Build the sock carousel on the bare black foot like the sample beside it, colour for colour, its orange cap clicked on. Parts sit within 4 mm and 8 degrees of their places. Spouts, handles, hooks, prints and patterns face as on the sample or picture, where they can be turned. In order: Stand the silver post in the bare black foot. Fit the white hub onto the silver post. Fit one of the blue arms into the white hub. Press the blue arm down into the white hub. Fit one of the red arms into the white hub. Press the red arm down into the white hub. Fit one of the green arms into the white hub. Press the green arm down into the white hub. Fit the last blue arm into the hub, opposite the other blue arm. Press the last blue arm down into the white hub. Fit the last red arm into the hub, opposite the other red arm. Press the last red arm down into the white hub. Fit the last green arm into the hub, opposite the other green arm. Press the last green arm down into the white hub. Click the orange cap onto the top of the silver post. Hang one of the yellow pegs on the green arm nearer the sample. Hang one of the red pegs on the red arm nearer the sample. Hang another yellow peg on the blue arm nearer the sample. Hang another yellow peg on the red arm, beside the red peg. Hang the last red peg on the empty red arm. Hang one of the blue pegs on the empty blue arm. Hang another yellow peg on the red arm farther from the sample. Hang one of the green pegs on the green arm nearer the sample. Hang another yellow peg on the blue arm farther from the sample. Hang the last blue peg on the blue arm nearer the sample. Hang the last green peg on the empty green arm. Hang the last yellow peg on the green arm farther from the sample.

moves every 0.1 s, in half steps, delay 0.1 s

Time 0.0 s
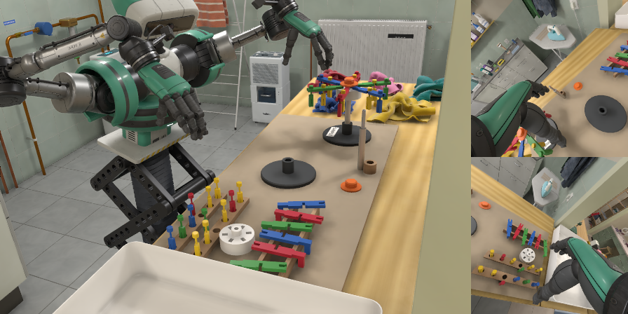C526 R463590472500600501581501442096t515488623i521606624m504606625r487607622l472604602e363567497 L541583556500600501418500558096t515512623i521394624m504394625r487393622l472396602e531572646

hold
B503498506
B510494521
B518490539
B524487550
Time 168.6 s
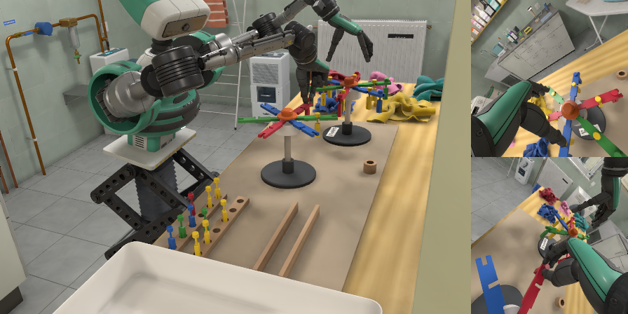C526 R541610560498600500546501589007t515536625i524557625m507558625r490541561l478540555e462566493 L580593601500600500403500525096t515512623i521394624m504394625r487393622l472396602e524582676

R493502507500490500500
R491500506500490502500t499504499r500501499
R491500506500490500500
R491500506500490500500
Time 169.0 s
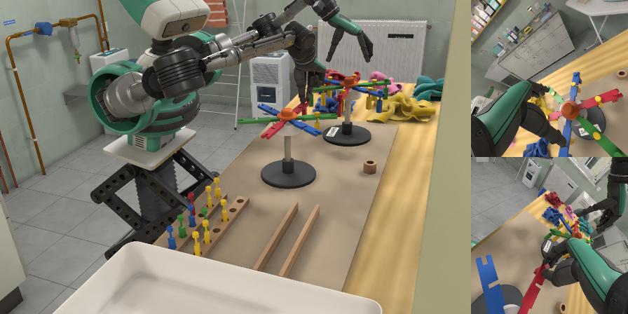C526 R539610561498600500539501592007t514536625i524557625m507558625r490542561l478540555e463568493 L580594601500600500403500525096t515512623i521394624m504394625r487393622l472396602e524582676

R491500504500490500500
R491500504500492500500
R495502503
hold
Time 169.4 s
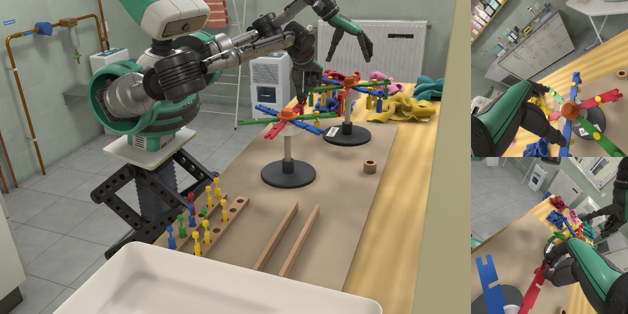C526 R538610562498600500534501594007t514535625i524557625m507558625r490542560l478540555e463569493 L580593601500600500403500525096t515512623i521394624m504394625r487393622l472396602e524582676

R500502500t501505499i500498500
hold
hold
Rt501504499
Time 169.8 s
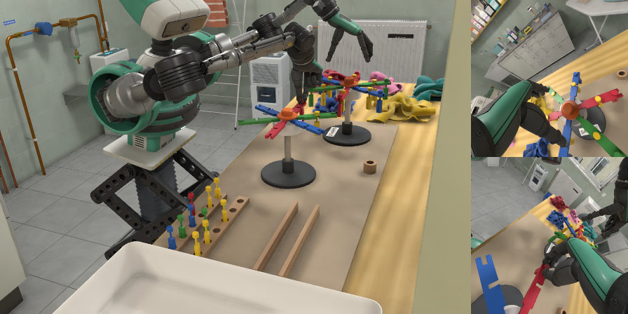C526 R538611562498600500534501594006t515536625i524557626m507558625r490542560l478540555e463569493 L580593601500600500403500525096t515512623i521394624m504394625r487393622l472396602e524582676

Rt500500499i499499499m500499500r500499501l501499501
Rr500499503l501499502
Rr500499503l501499502
Rt501505499i500498500
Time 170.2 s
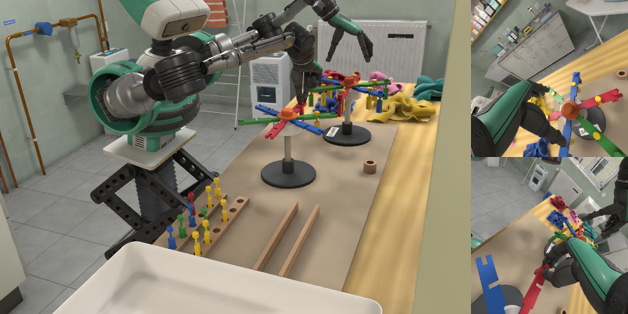C526 R538611562498600500534501594008t515534624i524557625m507557625r490541563l479539557e463569493 L580593601500600500403500525096t515512623i521394624m504394625r487393622l472396602e524582676

Rt501506499m500499500r500500499
R502498498501506504500i500498499l500501499
R502498498505514507500i499497499m500498499r500501498l500501498
R500500502503508507500t500504499
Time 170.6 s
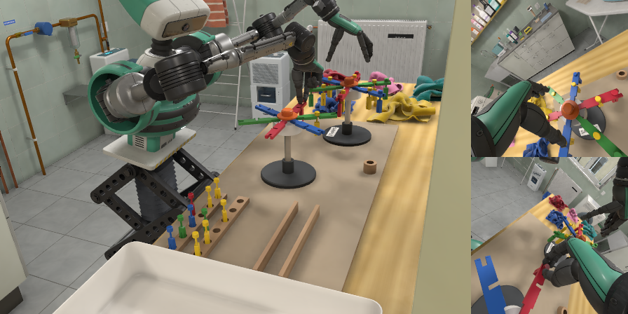C526 R538610562495600502539500592006t515536624i524557626m507558625r490541562l479540556e463569493 L580593601500600500403500525096t515512623i521394624m504394625r487393622l472396602e524582676

R495500503
hold
R500500500
R500502500
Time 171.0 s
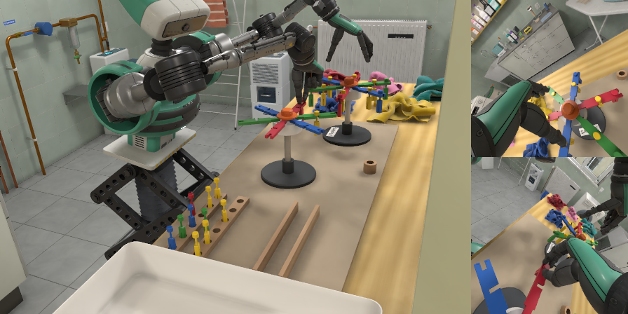C526 R538611562494600502539501592006t515536624i524557626m507558625r490541561l479540555e464569493 L580593601500600500403500525096t515512623i521394624m504394625r487393622l472396602e524582676

hold
hold
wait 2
R500498498504506501500
R500498498504512503500e493492496
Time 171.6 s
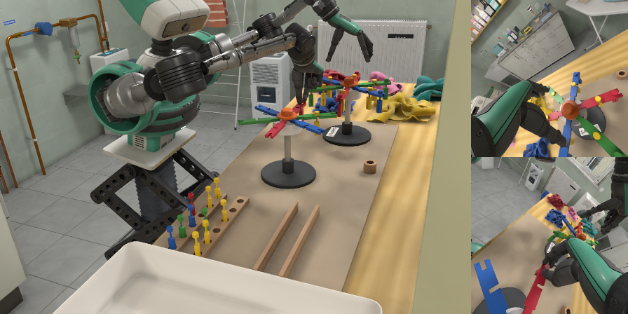C526 R538611562494600502540501592006t515536624i524557626m507558625r490541561l479540555e463569492 L580593601500600500403500525096t515512623i521394624m504394625r487393622l472396602e524582676

R500500500504512503500
R502498500504512501500
hold
hold
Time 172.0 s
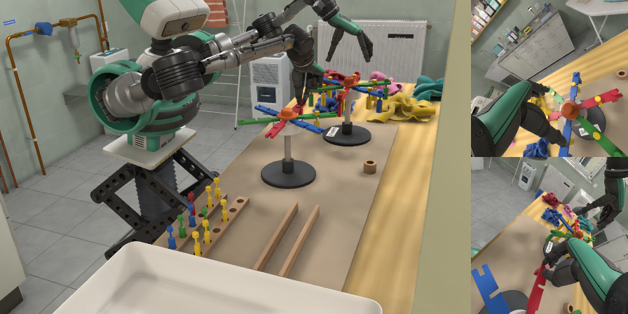C526 R538611562492600506548499588006t515536624i524557626m507558625r490541561l479540555e462568492 L580594601500600500403500525096t515512623i521394624m504394625r487393622l472396602e523582676

hold
R498500500500496500500
R500498500500490500500
R500498500500488500500
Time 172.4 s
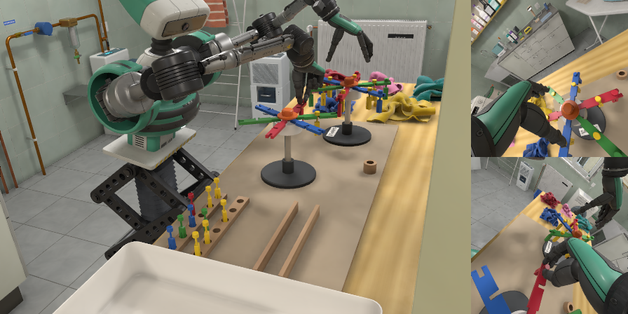C526 R538611562492600506546499589006t515536624i524557626m507558625r490541561l479540555e463569492 L580593601500600500403500525096t515512623i521394624m504394625r487393622l472396602e523582676

R502500500500492500500
R500500502500496500500
R500498502500498500500
hold
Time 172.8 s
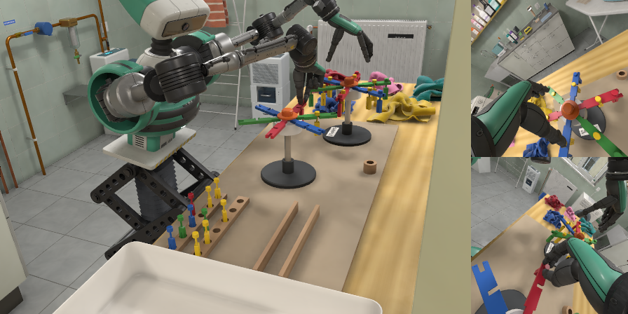C526 R538611562492600505541499591006t515536624i524557626m507558625r490541561l479540555e464569493 L580594601500600500403500525096t515512623i521394624m504394625r487393622l472396602e523582676

hold
hold
hold
hold
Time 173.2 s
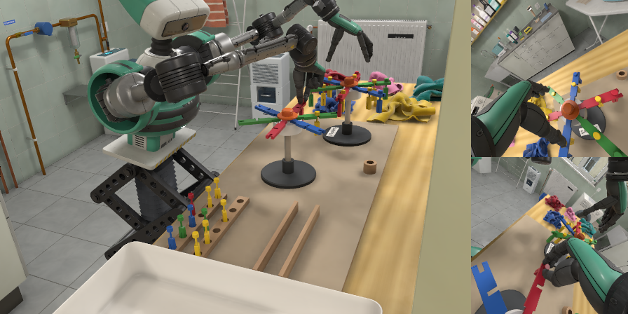C526 R538611562492600505541499591006t515536624i524557626m507558625r490541561l479540555e464569493 L580593601500600500403500525096t515512623i521394624m504394625r487393622l472396602e523582676

R498500500t502504499r500500499
hold
hold
hold
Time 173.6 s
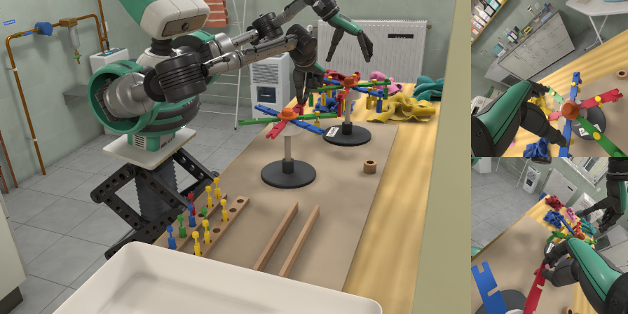C526 R538611562492600505541499591007t516536624i524557626m507558625r490541561l479540555e464569492 L580593601500600500403500525096t515512623i521394624m504394625r487393622l472396602e523582676

hold
Rt500503499i500498499
Rt500501500i500499500m500499500
Rt500499500i500501500m500501500
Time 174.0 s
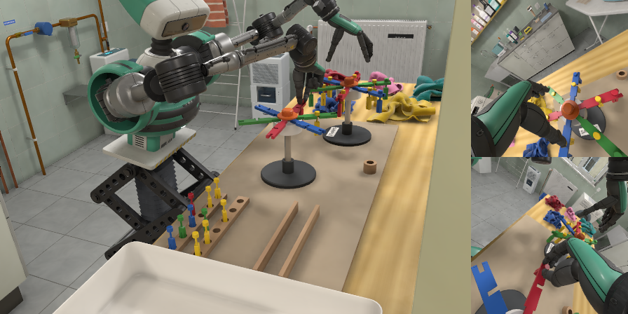C526 R538611562492600505541499591007t516535624i524557626m507557625r490541561l479540555e464569492 L580593601500600500403500525096t515512623i521394624m504394625r487393622l472396602e523582676

Rt500499500i500501500m500502500
Rt500498500i500502500m500503500
Rt500497500i500503500m500503500
Rt500494500i499507500m500505500r500500501l500500501
